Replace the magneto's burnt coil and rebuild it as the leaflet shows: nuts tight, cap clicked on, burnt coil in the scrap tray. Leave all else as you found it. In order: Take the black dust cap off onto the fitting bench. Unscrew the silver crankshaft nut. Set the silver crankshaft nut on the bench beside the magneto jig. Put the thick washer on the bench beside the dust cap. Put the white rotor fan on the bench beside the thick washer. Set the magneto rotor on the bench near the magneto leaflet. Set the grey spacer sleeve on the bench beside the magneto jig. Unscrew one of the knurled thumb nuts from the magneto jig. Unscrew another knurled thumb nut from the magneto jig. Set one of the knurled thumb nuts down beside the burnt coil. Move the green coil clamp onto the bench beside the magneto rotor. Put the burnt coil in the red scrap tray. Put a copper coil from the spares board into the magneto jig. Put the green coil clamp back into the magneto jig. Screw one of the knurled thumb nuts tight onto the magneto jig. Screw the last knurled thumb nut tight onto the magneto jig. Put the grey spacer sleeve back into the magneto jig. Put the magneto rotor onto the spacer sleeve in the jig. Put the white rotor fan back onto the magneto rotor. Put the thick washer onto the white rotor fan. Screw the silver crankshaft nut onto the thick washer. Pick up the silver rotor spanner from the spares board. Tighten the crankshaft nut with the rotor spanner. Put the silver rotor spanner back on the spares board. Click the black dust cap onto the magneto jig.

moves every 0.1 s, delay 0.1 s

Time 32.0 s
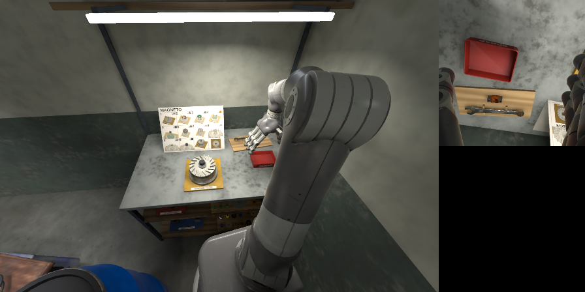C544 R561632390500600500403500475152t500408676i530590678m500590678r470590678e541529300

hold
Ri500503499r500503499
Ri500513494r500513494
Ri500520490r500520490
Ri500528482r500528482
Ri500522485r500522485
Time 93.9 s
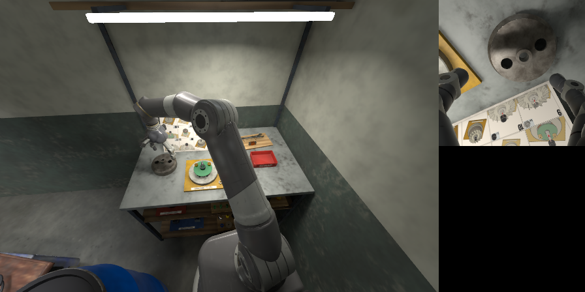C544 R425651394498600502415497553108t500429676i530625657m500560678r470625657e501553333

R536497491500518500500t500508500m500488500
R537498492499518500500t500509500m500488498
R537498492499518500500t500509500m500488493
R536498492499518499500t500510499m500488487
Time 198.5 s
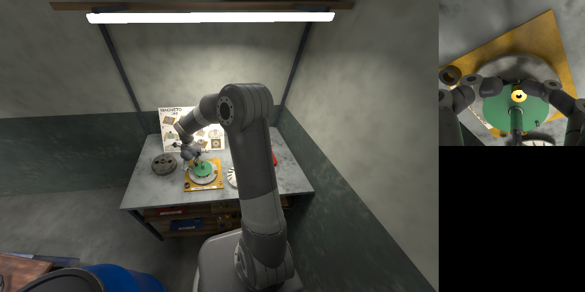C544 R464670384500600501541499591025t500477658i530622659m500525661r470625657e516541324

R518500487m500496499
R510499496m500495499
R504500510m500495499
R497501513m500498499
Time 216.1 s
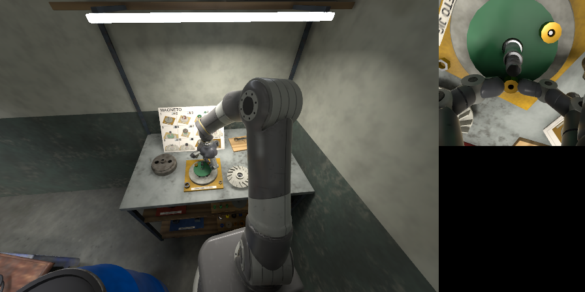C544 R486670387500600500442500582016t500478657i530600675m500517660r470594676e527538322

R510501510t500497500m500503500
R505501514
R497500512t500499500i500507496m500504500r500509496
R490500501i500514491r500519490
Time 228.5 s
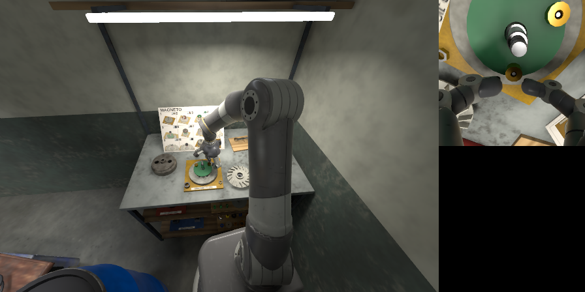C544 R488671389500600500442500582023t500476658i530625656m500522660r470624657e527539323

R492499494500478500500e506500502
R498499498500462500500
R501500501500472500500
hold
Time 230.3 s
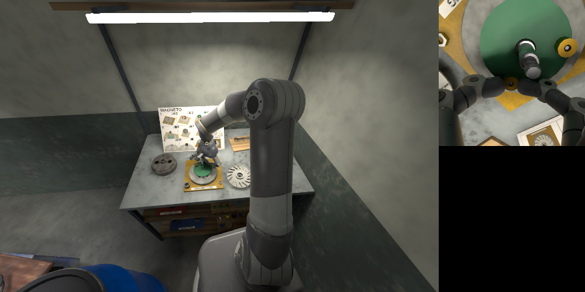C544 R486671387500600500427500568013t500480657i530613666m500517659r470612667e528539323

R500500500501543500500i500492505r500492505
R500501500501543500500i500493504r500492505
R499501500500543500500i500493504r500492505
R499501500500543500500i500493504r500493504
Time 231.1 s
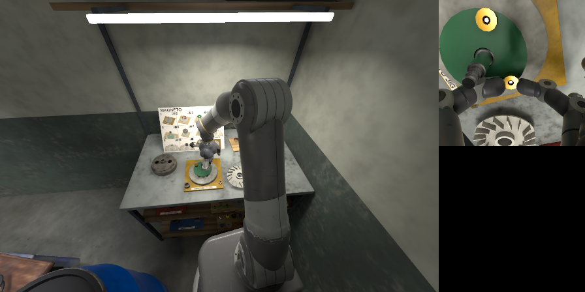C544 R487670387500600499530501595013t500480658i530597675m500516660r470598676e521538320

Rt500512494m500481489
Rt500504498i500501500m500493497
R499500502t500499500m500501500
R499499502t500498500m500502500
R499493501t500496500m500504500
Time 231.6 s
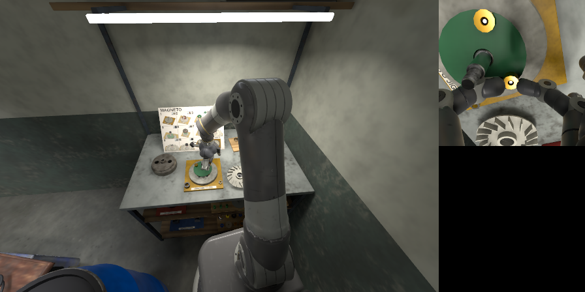C544 R487670387500600500530500595014t500479658i530597675m500516660r470598676e521537320

R499484501t500496500m500505500
R500469500t500496500i500514492m500506500r500513492
R498459500i500517490r500516490
R486459499500495500500i500516490r500516490
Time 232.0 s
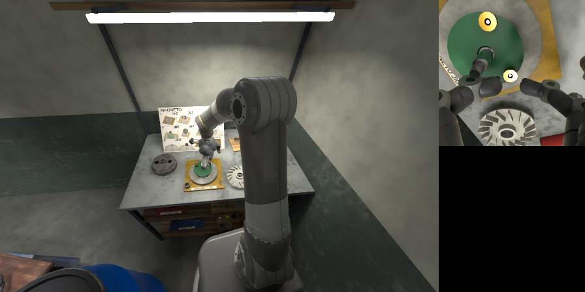C544 R487660387500600500530500595024t500475657i530603672m500522660r470603673e522534313

R472468497500488500500i500515490r500516489
R460487496500483499500i500511491r500512491
R456507496499482500500i500509493r500509493
R470530498499487500500e490513523
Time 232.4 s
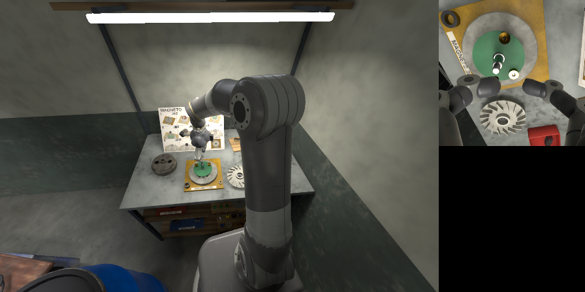C544 R473650386500600501511499599027t500474657i530621660m500524660r470622660e518534314

R487543499i500505496r500503497e493514524
R497541499
R499531499i500502498r500501499
R501520499
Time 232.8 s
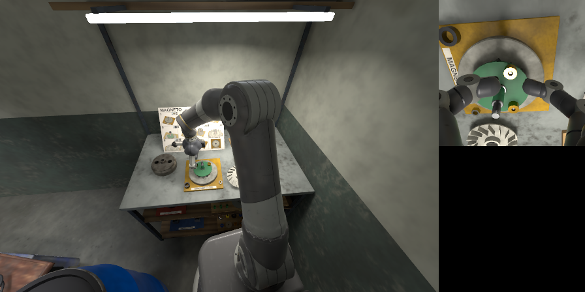C544 R467666385500600499503501600027t500473658i530624657m500524660r470624657e515540322

R501512500
hold
R500501500501499500500
R501500500
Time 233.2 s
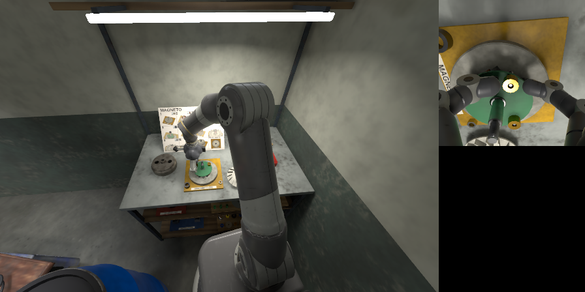C544 R467671386500600500503500600027t500473658i530625657m500524660r470625657e515541324

R501500500500500500500
Rt500504500m500496500
R500500500t500505500m500495500
hold
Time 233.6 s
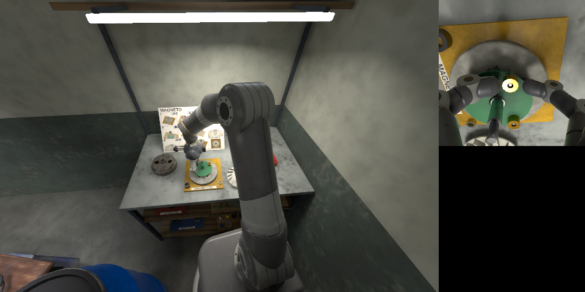C544 R467671386500600500503500600026t500474658i530625657m500523660r470625657e515541324

Rt500504500m500495500
Rt500498500m500495500
Rm500499500
Rt500505497i500497503m500492495r500497502
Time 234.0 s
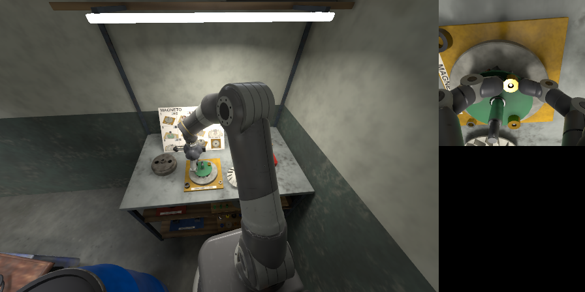C544 R467671386500600500503500600018t500476658i530625657m500518661r470625657e515541324

Rt500512494i500493506m500483490r500494505
R500500499500503500500t500517491m500476485r500493506
R500500500500518500500t500515492i500492506m500478486r500492506
R501500500500535500500t500515492i500492506m500476486r500492506
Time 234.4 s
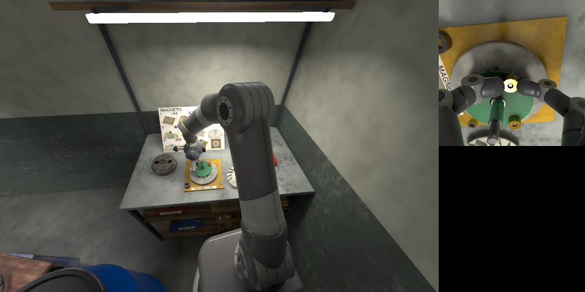C544 R467671386500600500515500599014t500479657i530618663m500516659r470618663e514541323

R500500500500542500500i500492506r500492506
R501500499500543500500i500492505r500492505
R501501499500543500500i500492505r500492505
R501501499500543500500i500492505r500492505
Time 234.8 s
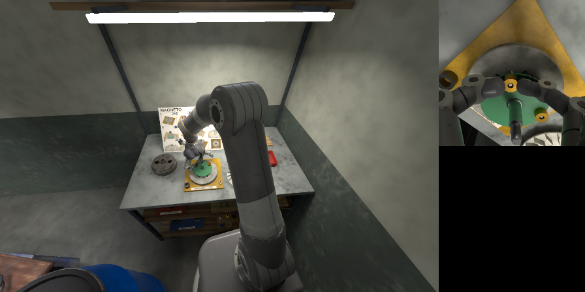C544 R467670386500600500572500569013t500479657i530608670m500516659r470608669e510540320

R500501499500543500500i500492505r500492505
R500502499500540500500i500493504m500476484r500492505
R501502498500524500500
R501502498500508499500
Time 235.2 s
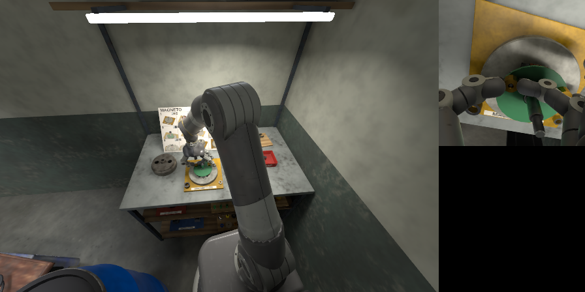C544 R467670386499600500597501523013t500480656i530600674m500516660r470599675e506540318

R500503498t500514493i500498501m500475484r500499500
hold
Rt500511495m500481489
R500502498t500504499i500500499m500493497
Rt500499500i500501499m500501500
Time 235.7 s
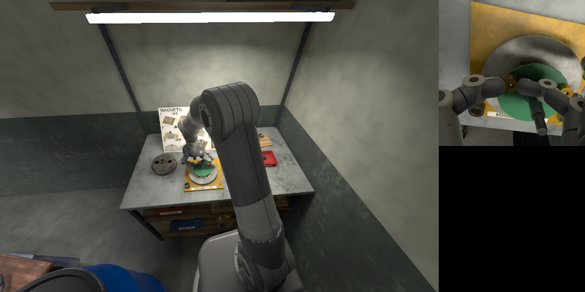C544 R467670386500600500598500522013t500480657i530598675m500516660r470598675e506540318

R500501498t500498500m500502500
R500500499t500496500i500501500m500504500
R500493499t500495500m500504500
R500483500t500487502i500512493m500514500r500512493
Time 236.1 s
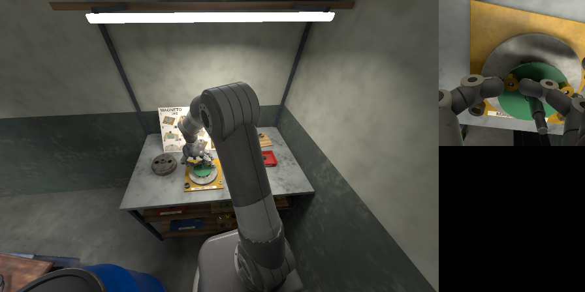C544 R468669385500600500598500521020t500477657i530599674m500520660r470598675e506539317

R500469500500500499500t500490502i500516490m500512500r500519489
R500460499500498499500i500519487m500509500r500519488
R498460495500487499500t500497500i500515489r500515489
R496468490500476498500i500510492r500506495
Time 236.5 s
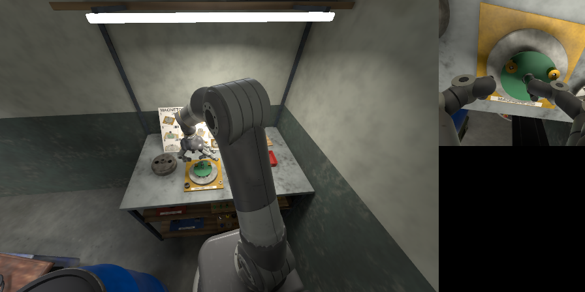C544 R467653384501600501595499530040t500467658i530618663m500531660r470617664e510535310

R494484486500467499500i500506495r500508493
R493498484500461500500i500503497r500505496
R493504484500459500500i500502498r500505496
R493504483499459499500
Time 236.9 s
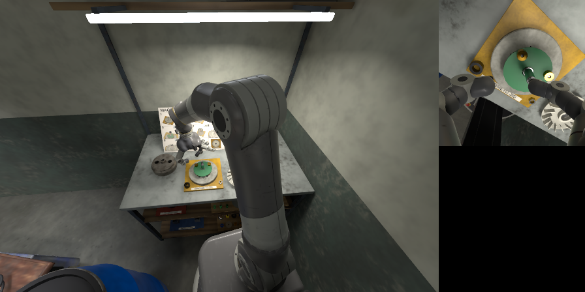C544 R464650378501600502564497577041t500467658i530624657m500531660r470623659e513532305

R493503483499459500500r500502498
R493503483500460500500
R493503483500460500500
R493504482500459500500r500503497e507498498
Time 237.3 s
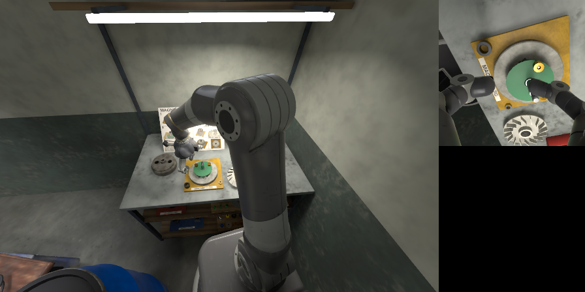C544 R461651370500600503506497600041t500467658i530624657m500531660r470622659e515531303

R493504483500459500500
R494503484499460500500
R493505483499460500500
R493509484500462500500
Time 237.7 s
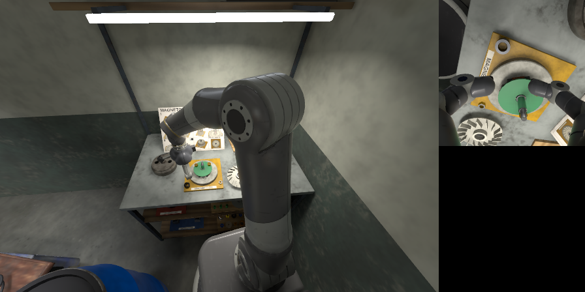C544 R458653362499600502445497583041t500467658i530624657m500531660r470622659e517530302

R495524488500472500500
R498539493499484500500
R499538498499493500500
R500527499
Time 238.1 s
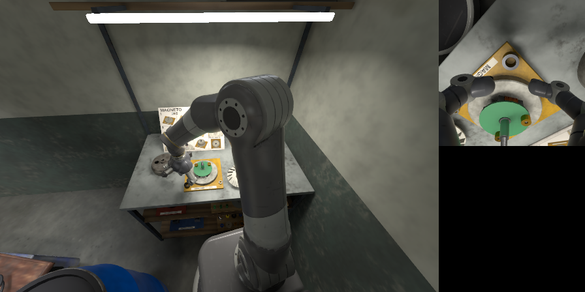C544 R457667359499600501423498563041t500467658i530624657m500531660r470622659e514533309

R500514499
R500505500
hold
hold
R500506500
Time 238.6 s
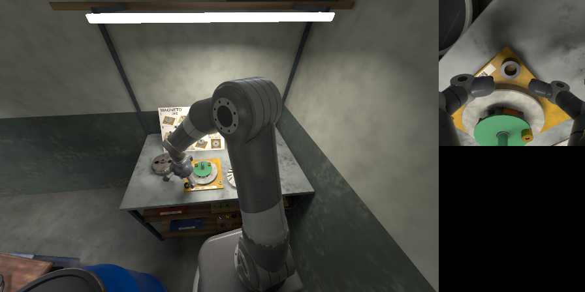C544 R456671359498600501423498564041t500467658i530624657m500531660r470622659e513534311

R500513500
R500521500
R500524500
R500520500
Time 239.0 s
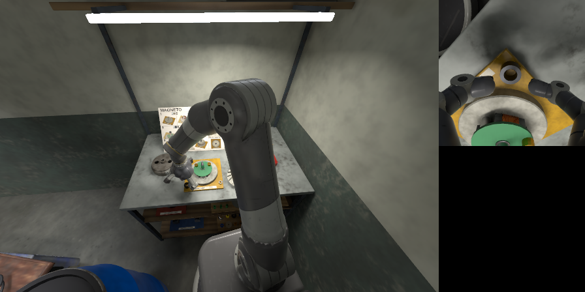C544 R456678359498600501423498564041t500467658i530624657m500531660r470622659e510538316

R500513500
R501506500
hold
hold
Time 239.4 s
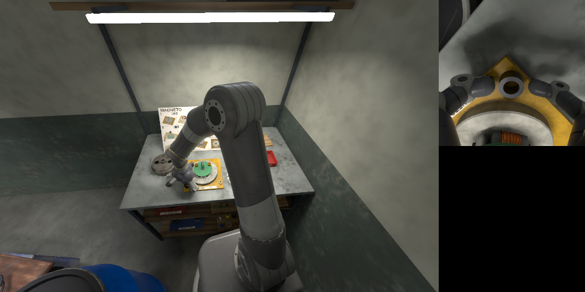C544 R456683359498600501423498564041t500467658i530624657m500531660r470622659e509539318

hold
Rt500505500m500496500r500502498
Rt500506500m500495500
Rm500495500
Rt500504500m500495500r500503497
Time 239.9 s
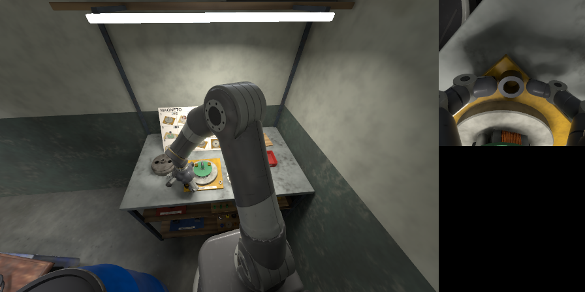C544 R456683359498600501423498564032t500471658i530624657m500527660r470621660e509539318

Rm500495500
Rt500502500m500495500
Rt500500499i500499501m500496498r500503497
Rt500503498i500495504m500492496r500499500
R500499500t500506497i500493506m500488494r500495504
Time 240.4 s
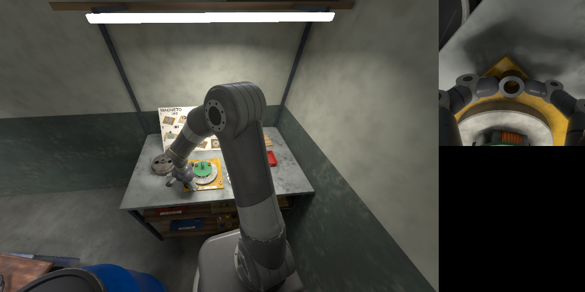C544 R456683359498600501423498564028t500472658i530623658m500524660r470619662e509539318

R500492500t500506497i500492506m500489495r500493505
R500481500t500508497i500492506m500488495r500494504
R500467500i500492506r500496502
R501457501t500508497i500492505
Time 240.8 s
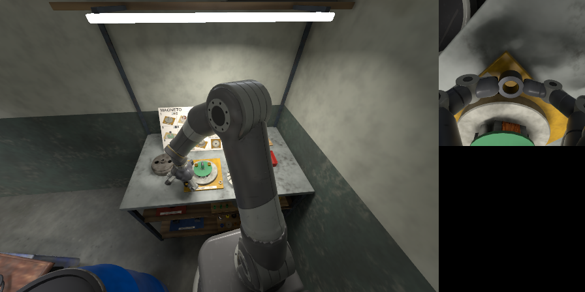C544 R457675359498600502423498564026t500473657i530614665m500522659r470606672e512536313

R506455506500505500500i500492505r500503498
R513459514500512500500i500492505r500504497
R521468522499520500500i500492504r500504497
R527476529499527500500i500492504
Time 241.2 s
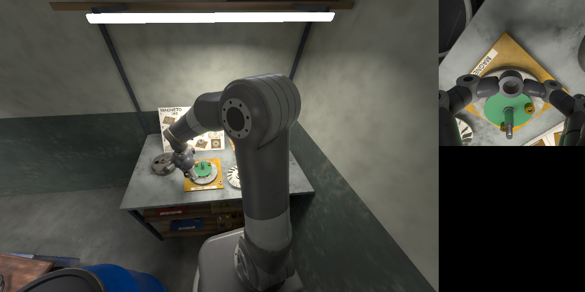C544 R462657365498600502436497577026t500473657i530604671m500523659r470603673e518530304

R530481532500529500500i500493504
R530484532500528499500
R526499527500524499500i500496503
R520515521500518500500i500496502
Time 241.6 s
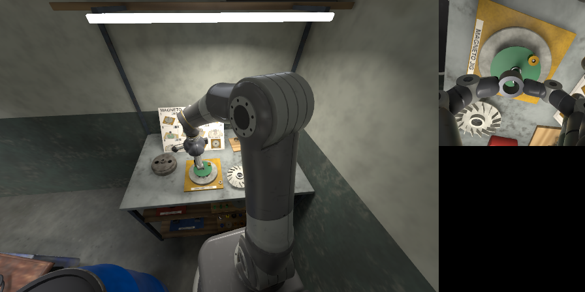C544 R475651378499600502473497596026t500473657i530598675m500523659r470602674e520531305

R511523512500510500500
R503521503
R500513499
R500505499
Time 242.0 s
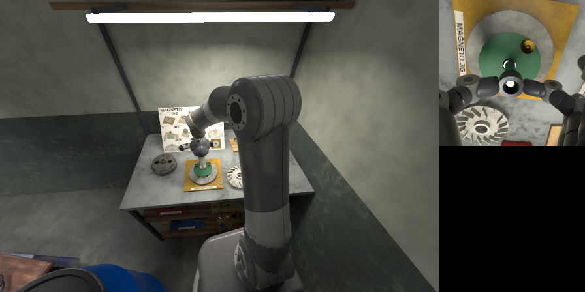C544 R478660381499600502482498598026t500473657i530595676m500523659r470602674e519533310

hold
hold
R500504500
R500509500
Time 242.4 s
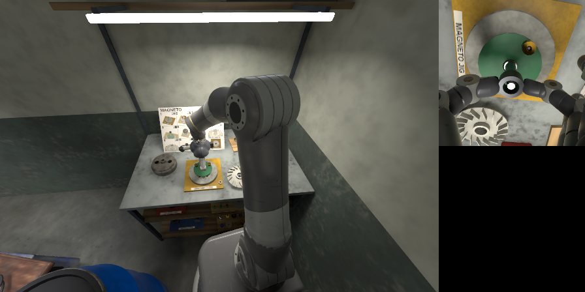C544 R478661381499600502481497598026t500473657i530595676m500523659r470602674e519533311

R500515500
R500519500
R500517500
R500512500
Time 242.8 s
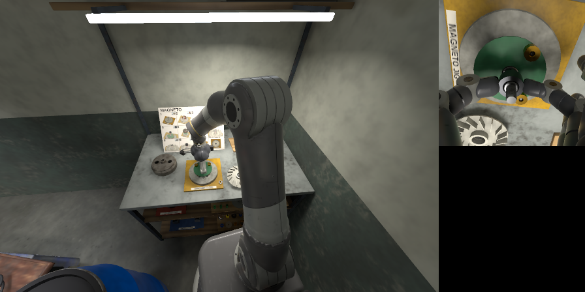C544 R478668381499600502481498598026t500473657i530595676m500523659r470602674e518535315

R500508499
R500506500
R500503500
hold
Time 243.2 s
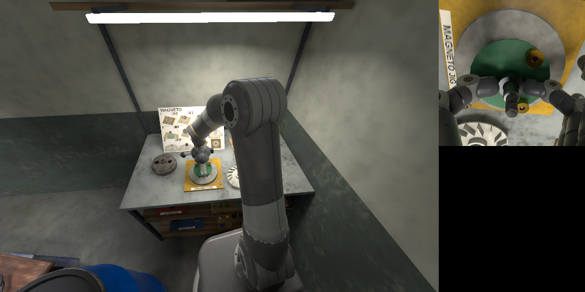C544 R478671381499600502481498598026t500473657i530595676m500523659r470602674e517536316

R500500500
hold
Rt500506498m500491497r500505497
Rt500502499m500497499r500502499
R500499500t500499500m500501500r500501500
Rt500498500m500502500
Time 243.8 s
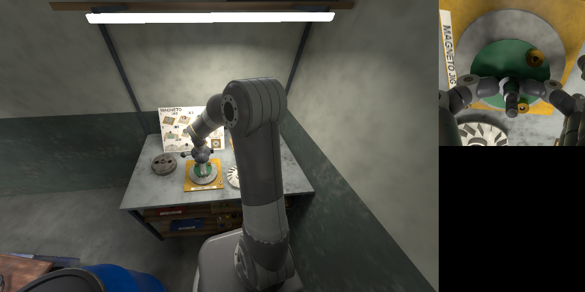C544 R478671381499600502481497598027t500473657i530595676m500523660r470603673e517536316

R500498500t500496500m500503500
R500491500t500495500m500503499r500499501
R500482500t500494500i500514492m500507499r500511493
R500469500499500500500t500496501i500520489m500505500r500512492
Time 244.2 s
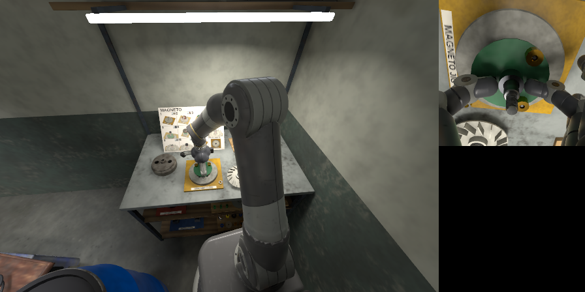C544 R478668381499600503481497598034t500469657i530595676m500527660r470603674e518535314

R498460501498499499500i500520488r500517488
R485463504498494499500i500517488r500511491
R470473507498487500500i500512491r500506495
R459492510499481499500r500505496
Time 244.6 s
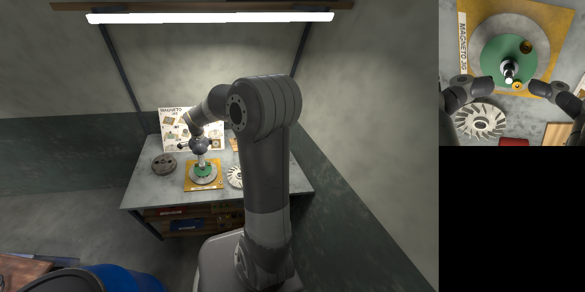C544 R473652382500600501475499597042t500466658i530618662m500531660r470617664e518533310

R452506512499478499500i500504496r500504497
R448513513500477500500i500501499r500505496
R448513512500477501500i500501499r500505495e480524530
R449512512500477500500r500505496
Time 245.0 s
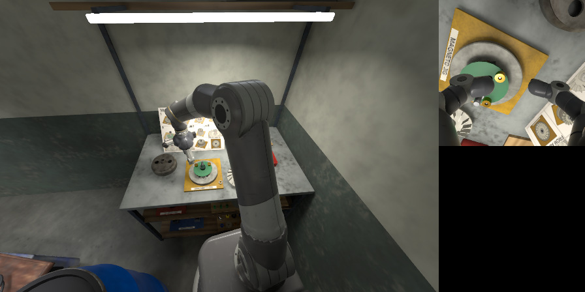C544 R452655387500600500444501583042t500466658i530624658m500531660r470620661e509542323

R450512513501477500500r500504496
R449513512501477501500r500503497
R450512511501477501500r500505496
R455511510501480501500r500503497
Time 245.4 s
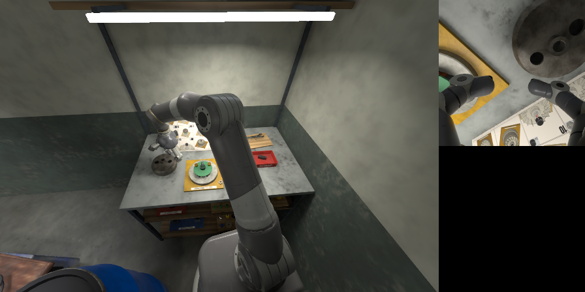C544 R429660393501600499418501558042t500466658i530625657m500531660r470620661e496556334

R463509509500484501500
R476505506500489501500r500504496
R488503503501494501500
R496500501r500505496
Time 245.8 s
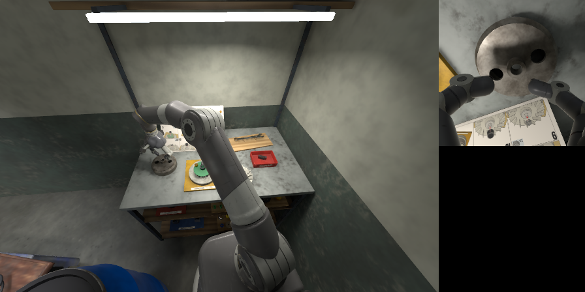C544 R415663396501600499408501538042t500466658i530625657m500531660r470620661e489565337

R499500500
Rr500504496
Rr500501499
Rm500501501
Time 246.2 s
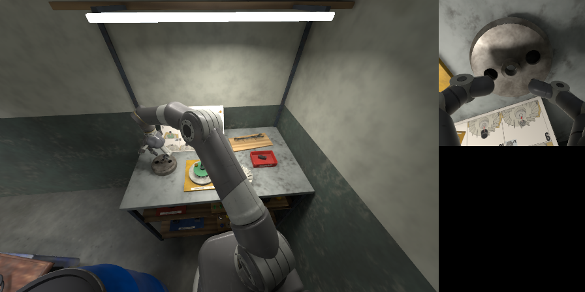C544 R414663396500600500407500538042t500466658i530625657m500531660r470624657e489565338

Rt500494507i500495504m500508507r500495504
Rt500478517i500485512m500526517r500485512
Rt500457519i500474517m500546518r500474517
Rt500450512i500471517m500550511r500471517
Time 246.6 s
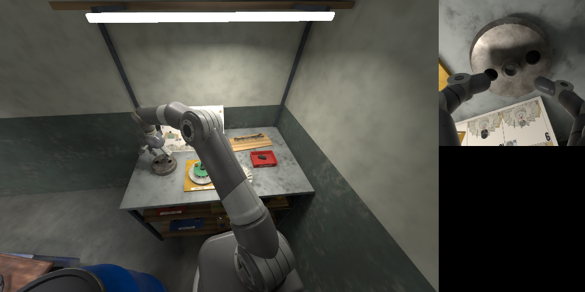C544 R414663396500600500407500538084t500448673i530612667m500556676r470612667e489565338

Rt500461503i500478511m500534502r500478511
hold
Rt500491498m500504499
hold
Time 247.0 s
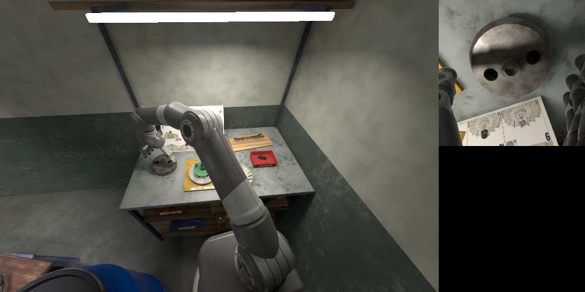C544 R414663396500600500407500538152t500409676i530591678m500589678r470591678e489565338

hold
R500505500m500501500
R500511500
R501521500
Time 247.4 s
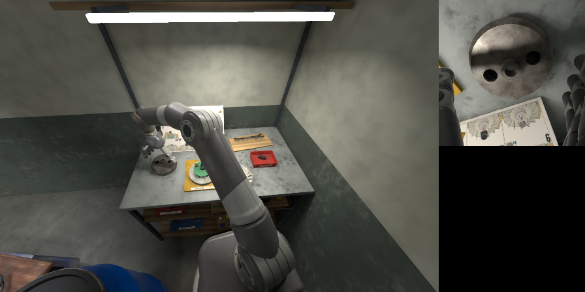C544 R414666396500600500407500538152t500407676i530591678m500591678r470591678e488565338

R501527501
R500527501
R500523500
R500517499
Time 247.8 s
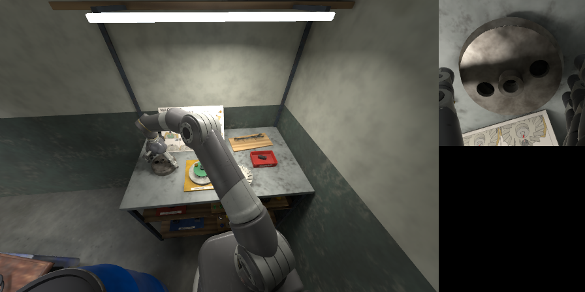C544 R415677396500600500407500538152t500407676i530591678m500591678r470591678e487570341

R501511499
R500505500
hold
hold
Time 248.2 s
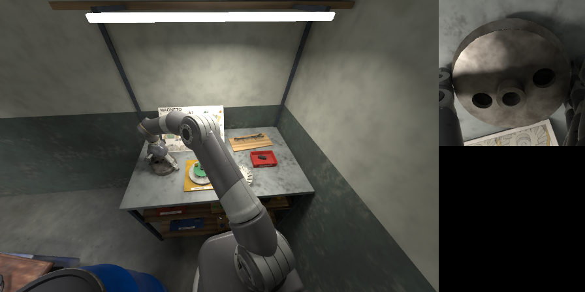C544 R414680396500600500407500538152t500407676i530591678m500591678r470591678e486571341

hold
Rt500505500i500494500m500495500r500494500
hold
Ri500495500r500495500
Rt500498499i500495500m500496499r500495500
R500500500t500497500i500495500m500496500r500495500
Ri500495500m500495500r500495500
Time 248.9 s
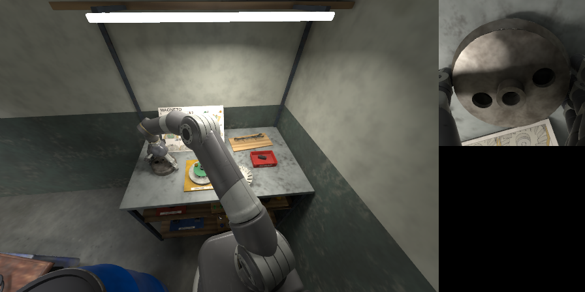C544 R414680396500600500407500538151t500409676i530581678m500584678r470581678e486571341

Ri500495500m500501500r500495500
Ri500495500r500495500
Ri500495500r500495500
Rt500507503i500497501m500495502r500497501
Rt500522507i500490502m500486503r500490502
Rt500536509i500482503m500479504r500482503
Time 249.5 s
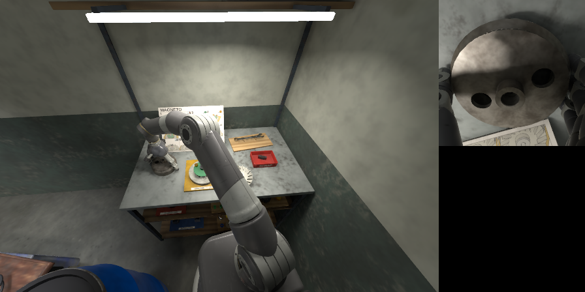C544 R414680396500600500407500538149t500410677i530577678m500583678r470577678e486571341

R501496500t500539508i500478503m500478504r500479503
R500490500t500538507i500478503m500478504r500478503
R500479500m500477504
R500465501
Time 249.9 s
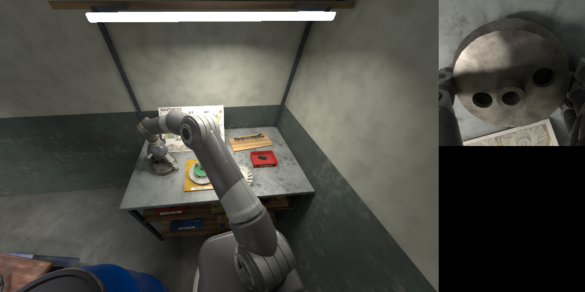C544 R415678396500600500407500538146t500413678i530577678m500582678r470577678e487570340

R500451500i500477503
R500447500
R504450498
R512456497
